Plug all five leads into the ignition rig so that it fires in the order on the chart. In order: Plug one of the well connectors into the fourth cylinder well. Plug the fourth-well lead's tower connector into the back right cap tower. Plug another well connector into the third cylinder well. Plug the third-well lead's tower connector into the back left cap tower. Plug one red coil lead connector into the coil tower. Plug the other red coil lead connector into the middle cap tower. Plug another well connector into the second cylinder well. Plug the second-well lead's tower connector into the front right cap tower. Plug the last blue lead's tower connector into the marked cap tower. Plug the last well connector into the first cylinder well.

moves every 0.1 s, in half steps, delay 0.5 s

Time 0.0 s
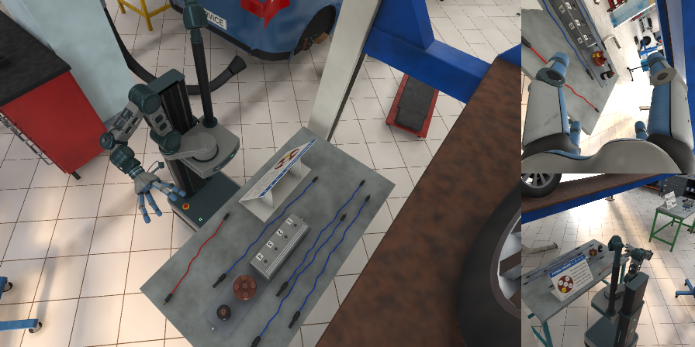C559 R417767371566540436445469423161t500407658i593500658m500593658r407500658e395713463

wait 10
R500494500
R500482500e500482500
R500470500e499468498
R500470500e499464498
R500482500e500478500
hold
hold
hold
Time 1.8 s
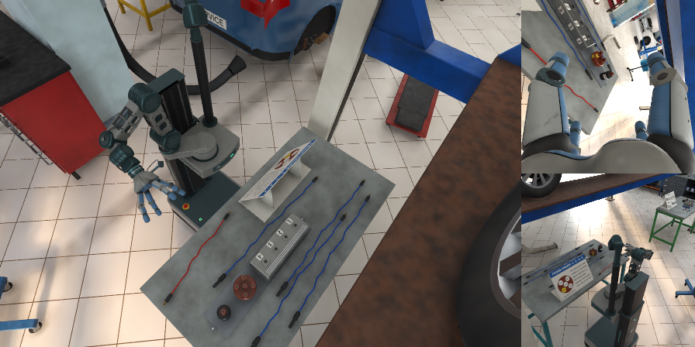C559 R417764371566540436445469423161t500407658i593500658m500593658r407500658e395712463

B500500498
B500500493
B500500486
B501500479
B501500472
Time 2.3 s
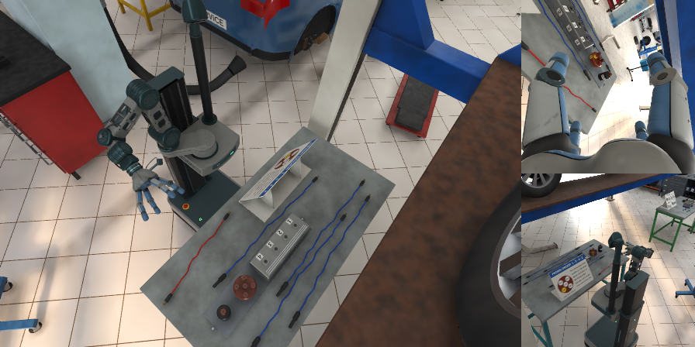C559 R417761371566540436444469423161t500407658i593500658m500593658r407500658e395707463

B501500466
R498500501 B501500460
B501500455
B502500449
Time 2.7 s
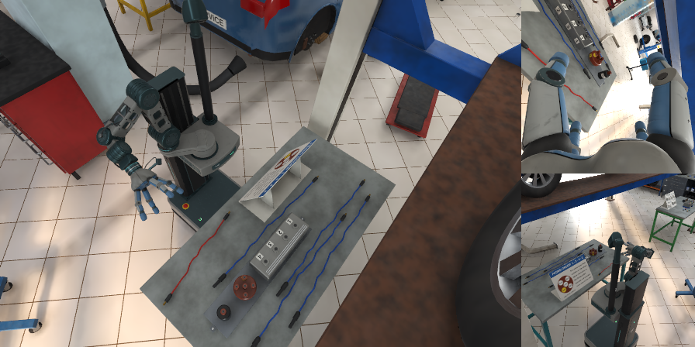C559 R414761371564540435443469424161t500407658i593500658m500593658r407500658e394707464

B502500444
B502500439
B502500434
B502500430
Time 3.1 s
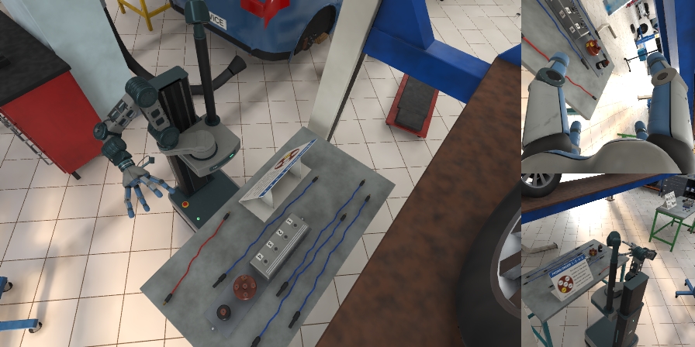C559 R403761373558540429436469430161t500407658i593500658m500593658r407500658e392707467

R500500500 B502500427
B502500424
B502500421
B502500419
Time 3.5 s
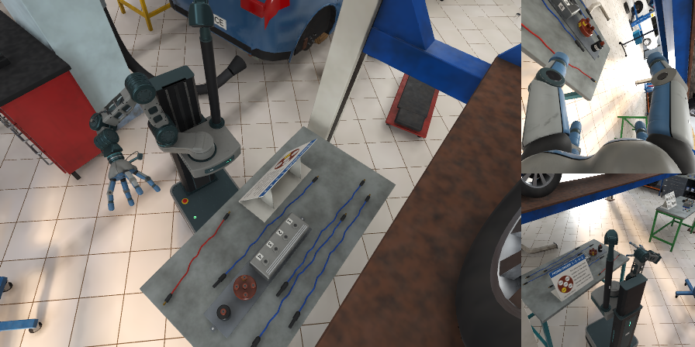C559 R384761378545540420425469442161t500407658i593500658m500593658r407500658e390707473

B502500418
B503500417
B503500416
R500500500 B502500416
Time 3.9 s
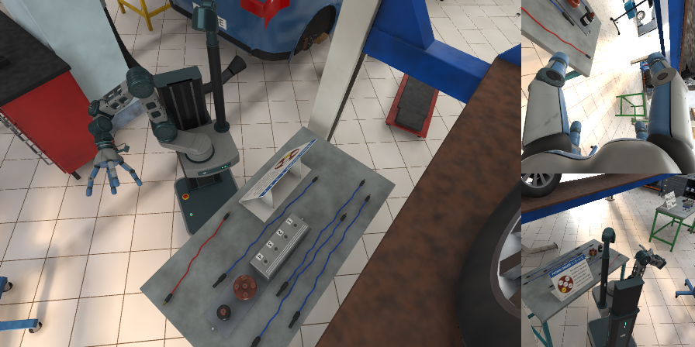C559 R362761390526540412414469460161t500407658i593500658m500593658r407500658e388707481

B502500417
B502500419
B503500421
B503500423
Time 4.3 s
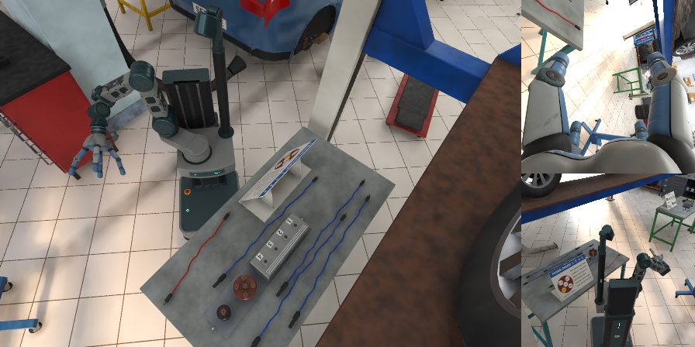C559 R341761409503540408407469483161t500407658i593500658m500593658r407500658e389707490

B502500426
B502500430
B502500434
B502500438
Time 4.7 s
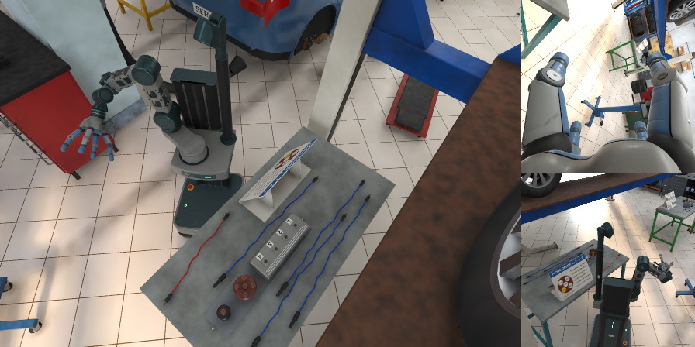C559 R324761433480540411405469507161t500407658i593500658m500593658r407500658e391707499

B502500443
B501500448
R499500498 B501500454
B501500460
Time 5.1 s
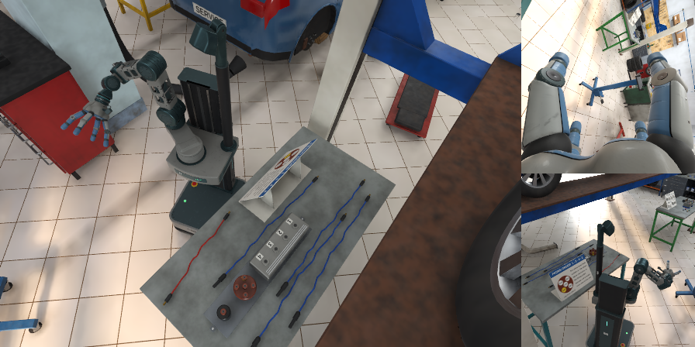C559 R316761457460540417409469528161t500407658i593500658m500593658r407500658e396707507

B501500466
B501500472
B501500479
R499500498 B501500485
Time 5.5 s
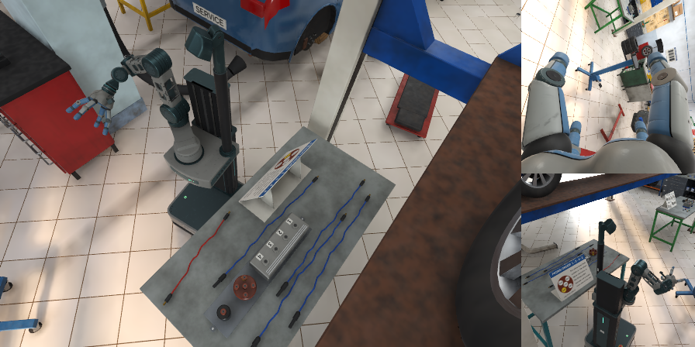C559 R313761477446540426416469544161t500407658i593500658m500593658r407500658e401707512

B500500492
R501498497 B500500499
B502500506
R499500498 B504500514
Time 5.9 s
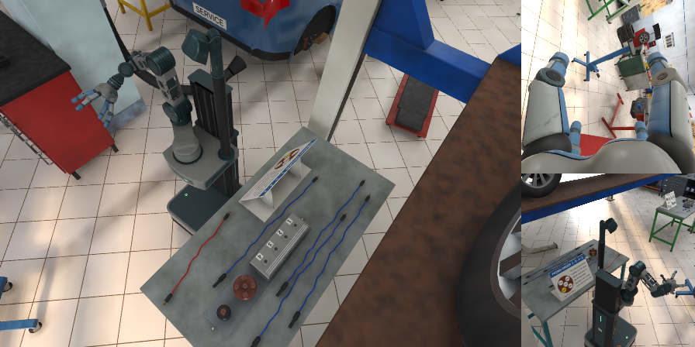C559 R312761489438540432421469553161t500407658i593500658m500593658r407500658e404707514

B505500522
B507500530
B509500536
R499500496 B511500542
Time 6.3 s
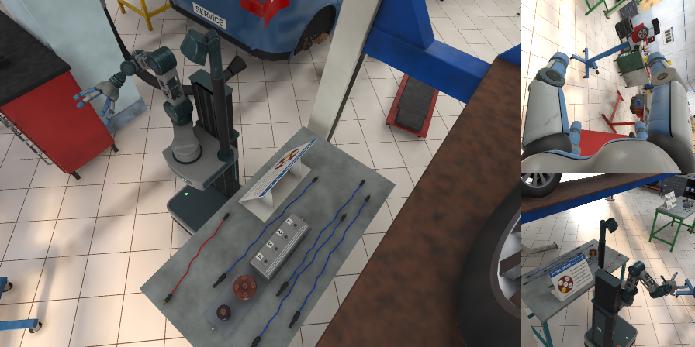C559 R313761492436540434423469555161t500407658i593500658m500593658r407500658e405707515

B513500548
B514501554
B515501559
B517501563
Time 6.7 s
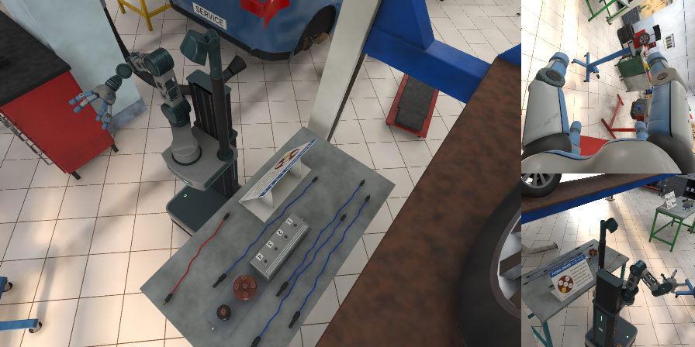C559 R311761484441540430420469551161t500407658i593500658m500593658r407500658e401707511

B518501567
R501500497 B519501572
B520501575
B521501578
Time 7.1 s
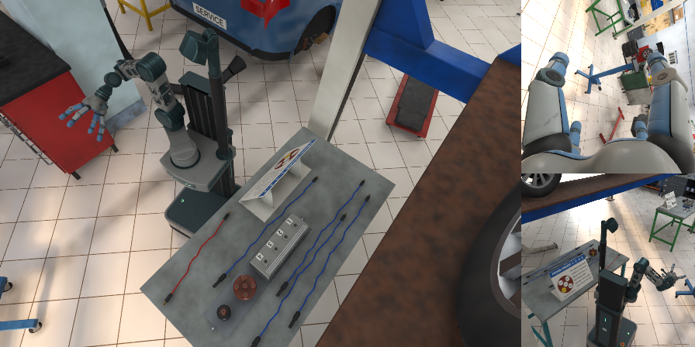C559 R308761462451540422413469538161t500407658i593500658m500593658r407500658e394707502

B521502580
B521502582
B522502582
B522502581
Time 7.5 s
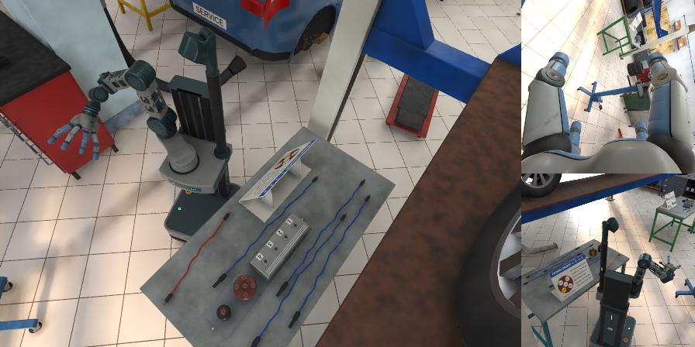C559 R311761431468540414407469519161t500407658i593500658m500593658r407500658e386707488

B521502581
B521502580
B521502578
B520502575
